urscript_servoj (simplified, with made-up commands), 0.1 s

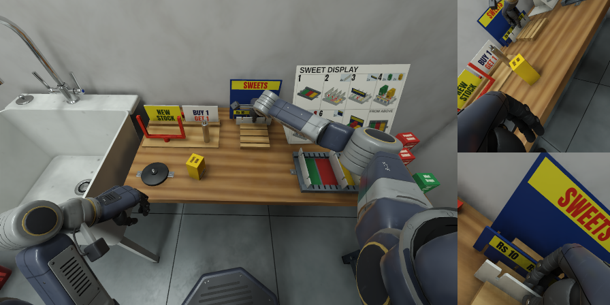R joints 29 71 -88 55 36 -48 55, 720 -222 48, 15 -3 -99, 97 -18 15, 0, tips 15 40 125, 24 55 126, 6 55 125, -10 40 65, -21 40 58. L joints 29 2 -6 133 36 -112 -43, 332 200 101, 1 0 -100, -77 64 0, 14, tips 15 -32 124, 24 -61 126, 7 -60 125, -10 -40 66, -22 -40 59. Torso joints 540. Base. Camera 108 -12 615, 61 -10 -78, -16 -99 0
right: servoj([0.5007, 1.2316, -1.5341, 0.9578, 0.6301, -0.8306, 0.9563])
right: rq_move(255)
right: set_thumb([0.015, 0.040, 0.125])
right: set_index([0.024, 0.055, 0.126])
right: set_middle([0.006, 0.055, 0.125])
right: set_ring([-0.010, 0.040, 0.065])
right: set_little([-0.021, 0.040, 0.058])
left: servoj([0.5137, 0.0383, -0.1019, 2.3292, 0.6299, -1.9566, -0.7455])
left: rq_move(219)
left: set_thumb([0.015, -0.032, 0.124])
left: set_index([0.024, -0.061, 0.126])
left: set_middle([0.007, -0.060, 0.125])
left: set_ring([-0.010, -0.040, 0.066])
left: set_little([-0.022, -0.040, 0.059])
set_torso([0.540])
set_base([0.000, 0.000, 0.0000])

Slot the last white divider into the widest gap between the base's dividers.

right: servoj([0.5195, 1.2657, -1.5437, 0.9982, 0.6627, -0.8568, 0.9530])
right: set_thumb([0.016, 0.053, 0.120])
right: set_index([0.023, 0.049, 0.124])
right: set_middle([0.006, 0.050, 0.123])
right: set_ring([-0.010, 0.040, 0.062])
right: set_little([-0.021, 0.040, 0.056])
left: servoj([0.5140, 0.0379, -0.1016, 2.3303, 0.6304, -1.9571, -0.7456])
left: set_ring([-0.010, -0.040, 0.065])
left: set_little([-0.021, -0.040, 0.059])
set_base([0.000, 0.000, 0.0001])
